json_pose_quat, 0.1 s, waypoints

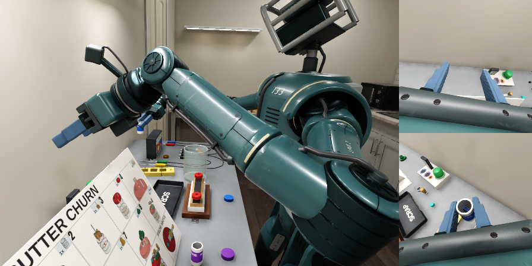R 640 -298 203, 49 66 -57, 80 -60 0, 28. L 536 357 359, 82 -7 -57, -9 -100 -1, 61. Base. Camera 273 768 499, 8 -96 -28, -99 -10 4
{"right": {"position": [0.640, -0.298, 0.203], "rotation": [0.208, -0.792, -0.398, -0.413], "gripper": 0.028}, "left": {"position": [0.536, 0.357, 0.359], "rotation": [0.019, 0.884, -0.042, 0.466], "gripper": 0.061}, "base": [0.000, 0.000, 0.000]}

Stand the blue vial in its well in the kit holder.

{"right": {"position": [0.644, -0.221, 0.213], "rotation": [0.210, -0.791, -0.401, -0.411], "gripper": 0.022}, "left": {"rotation": [0.023, 0.883, -0.045, 0.466]}}
